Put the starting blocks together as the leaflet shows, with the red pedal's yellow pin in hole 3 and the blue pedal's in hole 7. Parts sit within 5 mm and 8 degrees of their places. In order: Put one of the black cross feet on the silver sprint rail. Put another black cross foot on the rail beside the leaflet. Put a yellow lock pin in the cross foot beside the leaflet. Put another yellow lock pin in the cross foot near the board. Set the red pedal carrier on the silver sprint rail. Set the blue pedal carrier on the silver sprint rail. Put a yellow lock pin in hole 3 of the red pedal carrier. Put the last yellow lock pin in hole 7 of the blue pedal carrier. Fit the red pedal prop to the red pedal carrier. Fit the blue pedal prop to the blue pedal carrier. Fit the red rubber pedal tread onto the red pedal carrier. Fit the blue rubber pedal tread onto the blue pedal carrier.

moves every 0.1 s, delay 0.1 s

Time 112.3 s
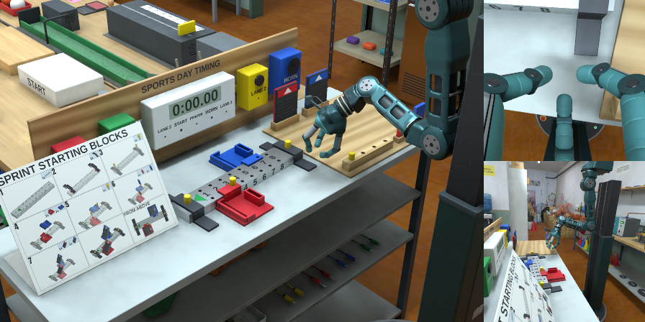C532 R558757682472594517594524524030t500477652i520512652m480512652e626717622

R535499514487529501500
R536499514488528501500
R538500515489523501500
R539504515492517501500
R529510511496510500500
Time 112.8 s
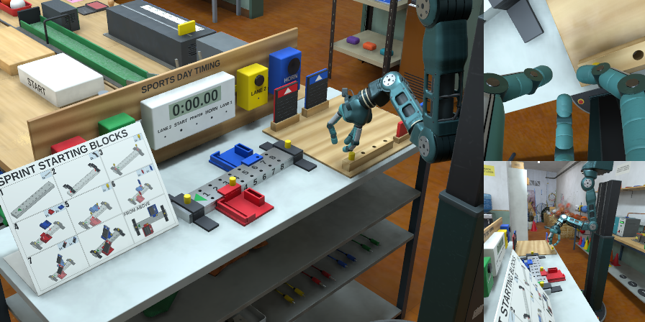C532 R578758690475596508593527473030t500477652i520512652m480512652e621716616

R516513506
R506509503
hold
R500500500
hold
R500501500
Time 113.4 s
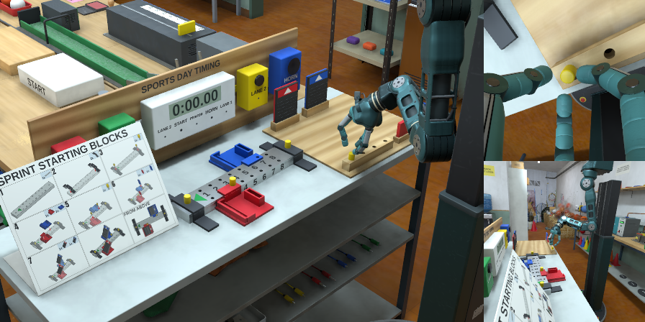C532 R583761692476597508592526470030t500477652i520512652m480512652e619716616

R500508500
R500515500t500502500i498499500m502499500
R500517499i497498499m503498499
R500515499t500506498i491495496m509495496
R500509499t500501500i499500500m501500500
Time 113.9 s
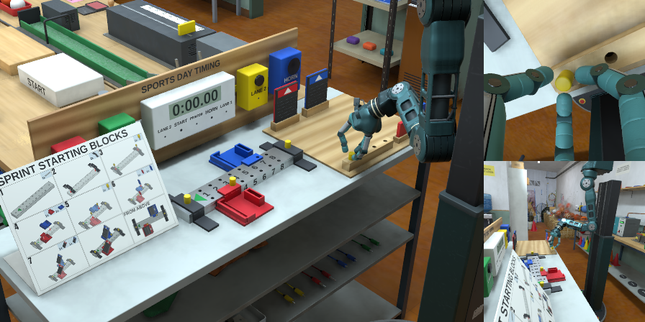C532 R583768692476597508592526470023t500479652i517510651m483510651e619716616

Rt500505498i494497498m506497498
R500500500t500509496i490494495m510494495
Rt500507497i491495496m509495496
Rt500510496i488493493m513493493
R500499500i487492492m514492492
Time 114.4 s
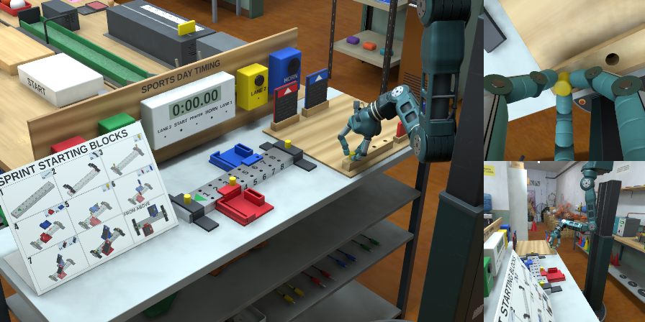C532 R583769692476597508592526470014t500484650i513507650m487507650e619716616

R500495500
R500490500499500500500t500510495
R500485500
R500483501
R500483501
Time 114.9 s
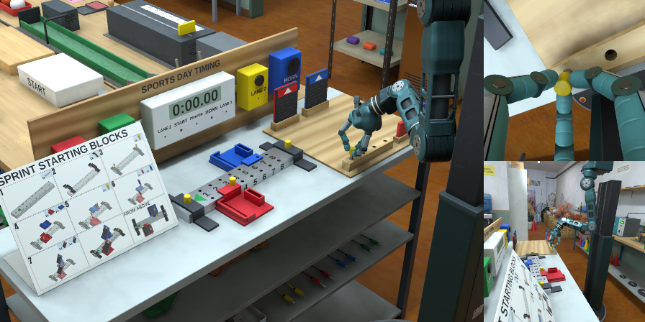C532 R583763692476597508592525470014t500484650i513507650m487507650e619716616

R500485500
R500491500
hold
hold
hold
R492496500
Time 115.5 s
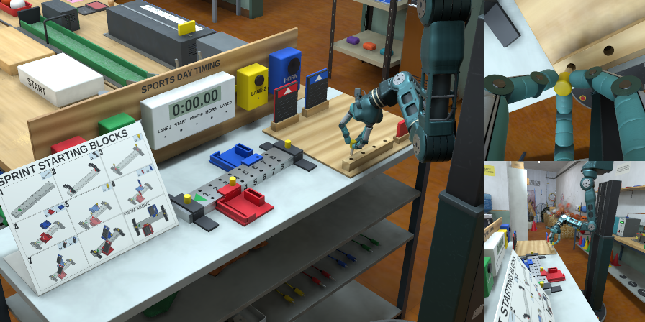C532 R583759692476597507592525470014t500484650i513507650m487507650e619716617

R483493501501500500500
R473495501504499500500
R463498501507498500500
R454500501509496501500
R449500501510495503500
